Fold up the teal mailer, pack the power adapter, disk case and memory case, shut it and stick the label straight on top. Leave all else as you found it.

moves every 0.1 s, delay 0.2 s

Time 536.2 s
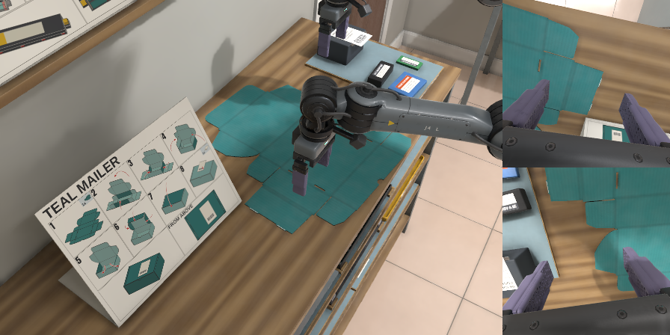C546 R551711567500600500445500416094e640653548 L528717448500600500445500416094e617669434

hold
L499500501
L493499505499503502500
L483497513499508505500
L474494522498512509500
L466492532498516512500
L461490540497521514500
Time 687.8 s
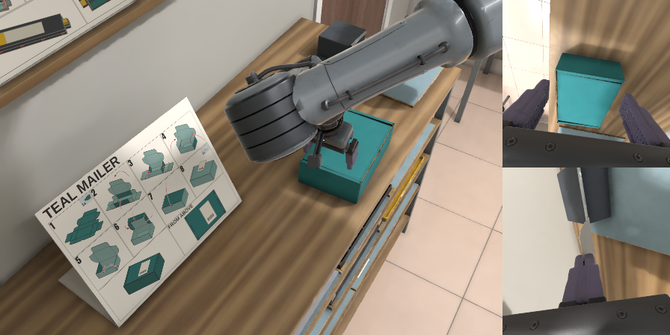C546 R588718580429551548542586471000e664624579 L541712465517594528414500550094e501615386

R487501446501498503500e503538471 L514509545498500502460
R487500446501499503500e506538467 L514509544498500502469
R488500446502499503500e507538462 L514508545498499501500
R487500446502498503500e509536457 L514508544498499501500
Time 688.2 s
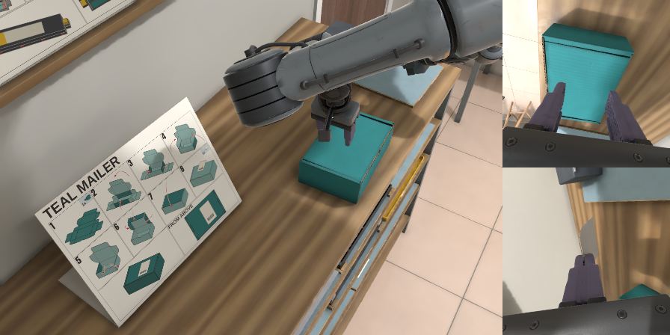C546 R582718556425547547539588474000e665641567 L547716484515596525413500550054e502621410

R487500446502498503500e510533453 L513508542
R488500446502498503500e510530450 L508505526499500501500
R488500445502498504500e510527447
R487500445502498503500e510523444
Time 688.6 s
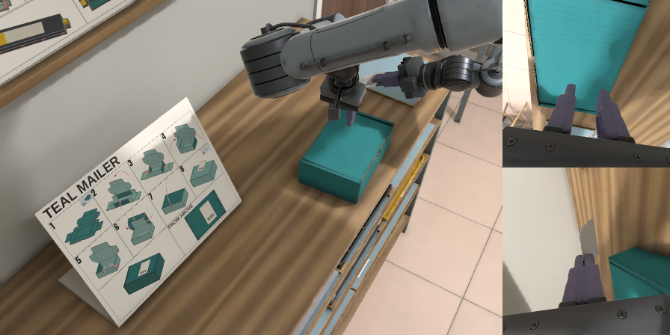C546 R576718532422542547536591478000e669655547 L553719503514596523413500549030e508625428

R487500446501498503500e509518441
R488502447501498503500e507513439
R489507450502498503500e503509440
R492525465e494507453
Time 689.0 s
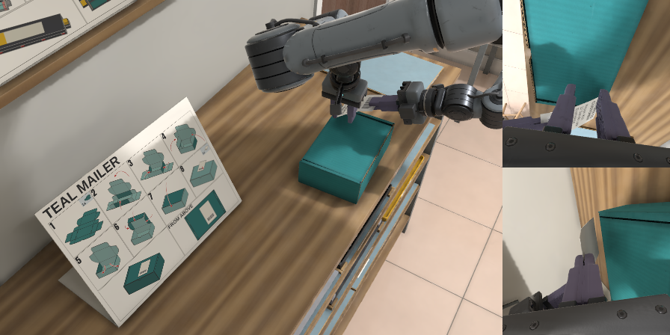C546 R570718508419537546532593481000e672664521 L553719503513597523413500549030e508624428

R496539482e486506469
R499528494
hold
hold
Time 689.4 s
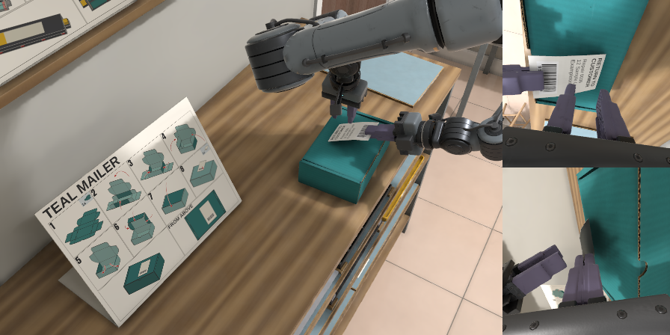C546 R567730495418534546530594484000e668666506 L553720503513597523413500549030e508625428

hold
L500500500
hold
R500504500 L500512500
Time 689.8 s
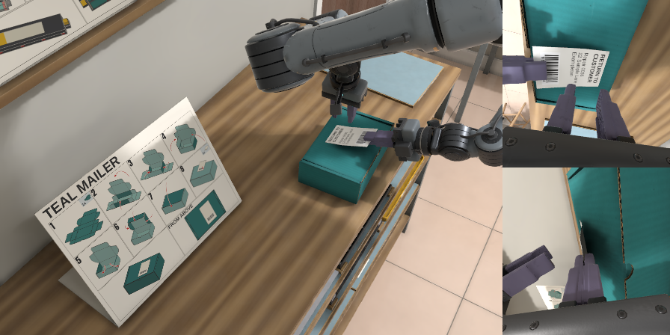C546 R567730495418535545530594483000e668666506 L553720503513597523413500549030e508625428

R500510500 L500533500
R500510500 L501541500
R500505500 L501533500
L500522500
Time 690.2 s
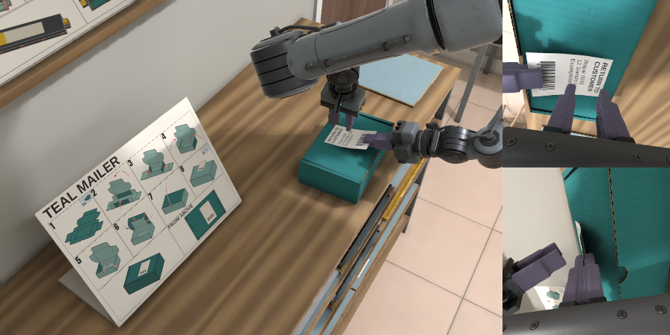C546 R567733495418535545530594483000e667666505 L553731503513597522413501549030e512630429

L499512500
L499507500
L499508500
R500498500500500501510 L499508500
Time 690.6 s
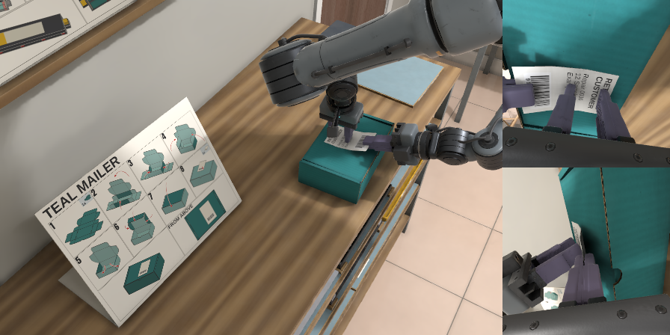C546 R567734495418535545531594483000e667666505 L553736503514597522413501549030e514633429

L499508500
hold
hold
hold
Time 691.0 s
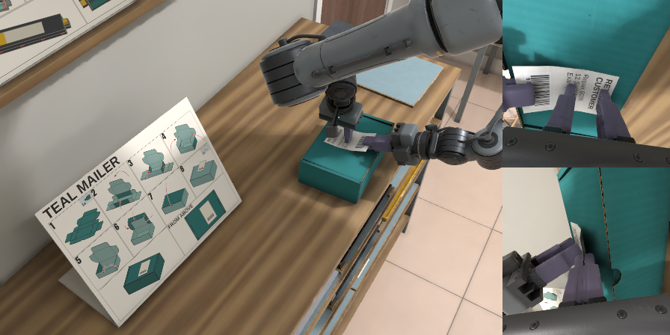C546 R567734495418535545531594483010e667666505 L553737503514597522413501549029e514633429

hold
R507498497
R515495493
R524489488e522494492
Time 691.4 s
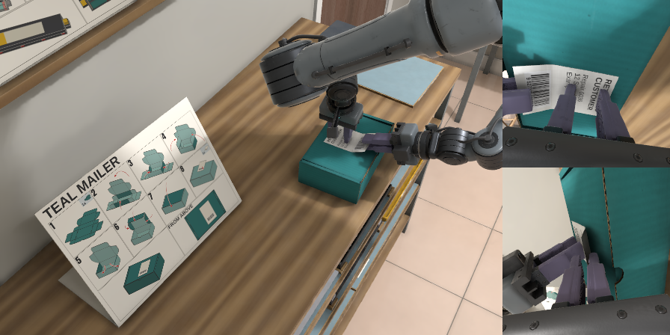C546 R568733494418535545530594483010e667666505 L553737503512597523413500549029e514633429

R529482484e532489488
R534477482e537485487
R537473481e539481486 L501507500
R530478485e530484489 L506502497
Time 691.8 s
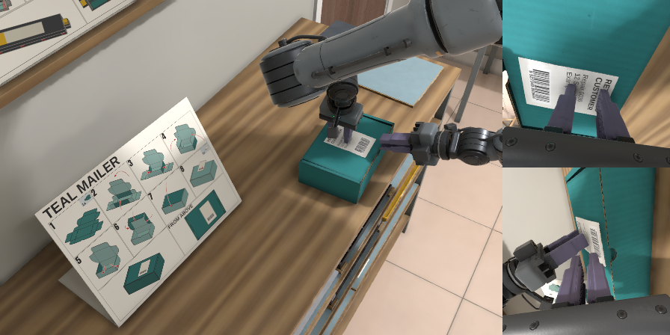C546 R580726488418535545530594483010e680662500 L553737503512597523413500549029e514633429

R515489493 L516495491e498499496
L526493486e499501495
L526499486e502505495
L521507489
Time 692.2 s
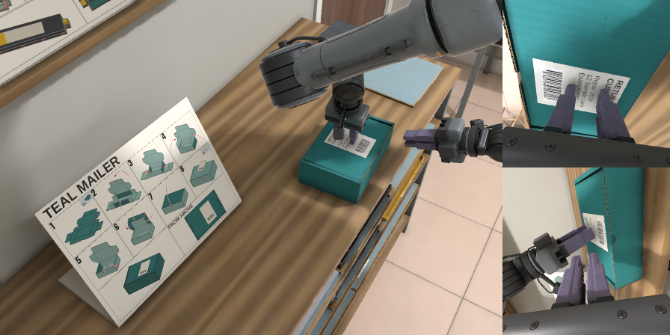C546 R588720484418535545530594483010e688657498 L559735500513597523413500549030e513633428

L510508495
L502506499
L500506500
R500500500 L500507500
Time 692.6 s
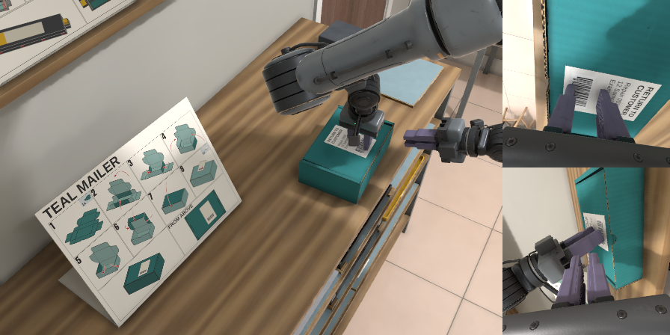C546 R587720483418535545530594483010e688657498 L565737497513597523413500549030e515635427

hold
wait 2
R512498516500500500540 L499488496
R524496532500500500540 L498471490500500499540
R528495539501500500540 L495468479500500499540
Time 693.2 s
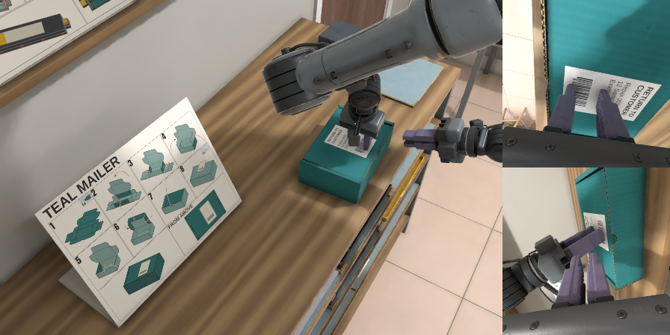C546 R589720486418535545530594483010e690657500 L564735496512597522413500549030e514635426

R527494537501500501540 L491477465500500499540e482483468
R527495535500500501540 L488484456500500500540e483483461
R527495537500500500540 L489487456500500500540e486485458
R526495538500500500540 L490489456500500500540e490485456
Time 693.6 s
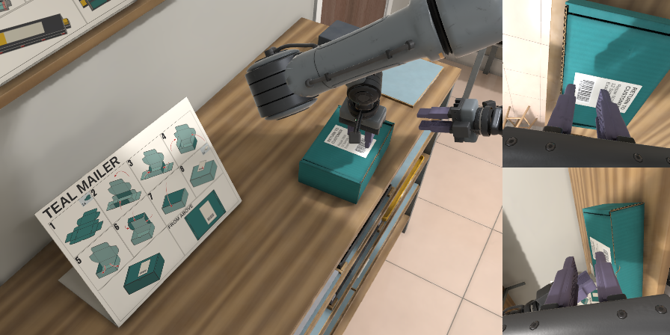C546 R602718502418534545530594483040e699650514 L561724482513597523413500549040e506628413

R527495536500500500540 L489489456500500500540
R527495536500501500528 L489488456
R525496534e514478520 L490489455
R515497521e510485509 L490489456
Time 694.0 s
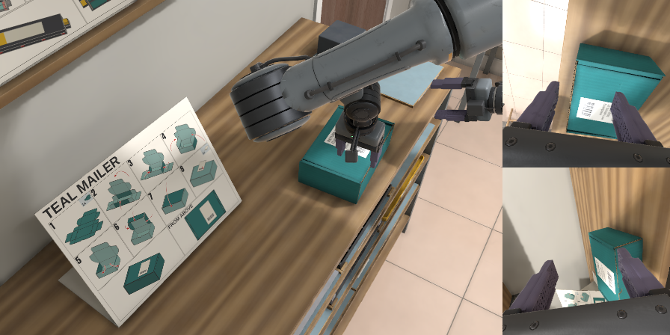C546 R614715518418535545530594483093e706641528 L556719463513596523413500549070e503621392

R505499506e504495502 L490490459
Re501500499 L493493474
L498498492
hold
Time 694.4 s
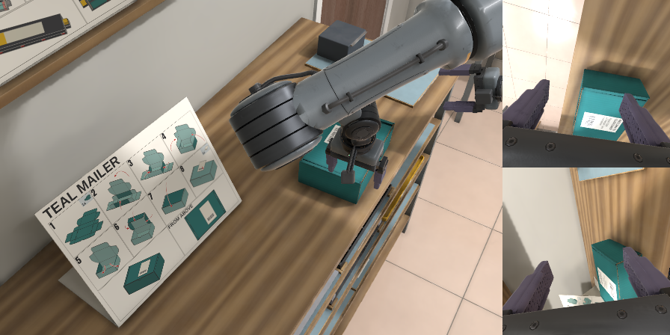C546 R618715523418535545530594483094e708637530 L552715446513596523413500548094e505613374

hold
hold
hold
hold
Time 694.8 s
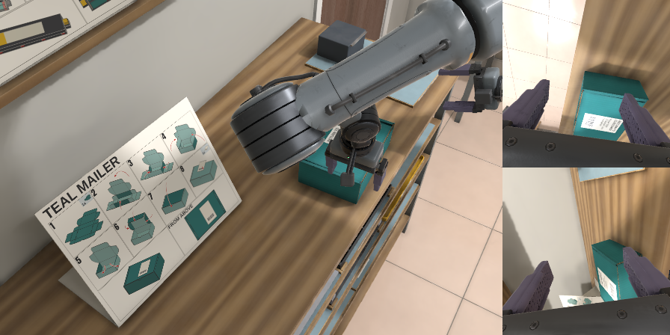C546 R618714524418534546530594483094e708637530 L552715447513596523413500549094e505613374

hold
hold
hold
hold
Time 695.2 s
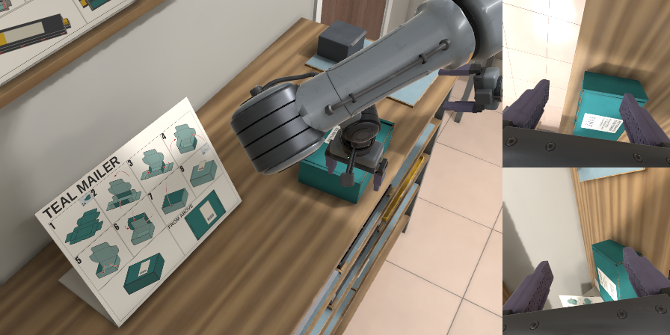C546 R618714524418534546530594483094e708637530 L552715447513596523413500549094e505613374

hold
hold
hold
hold
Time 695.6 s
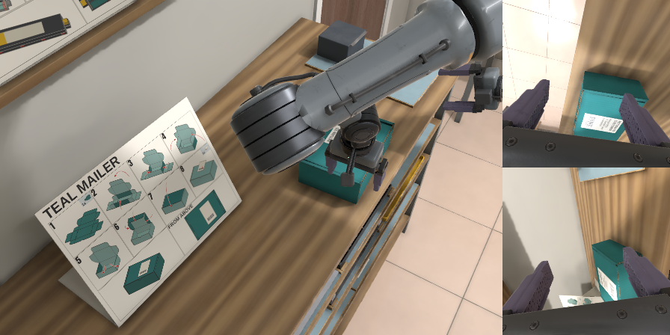C546 R618714524418534546530594483094e708637530 L552715447513596523413500549094e505613374

done
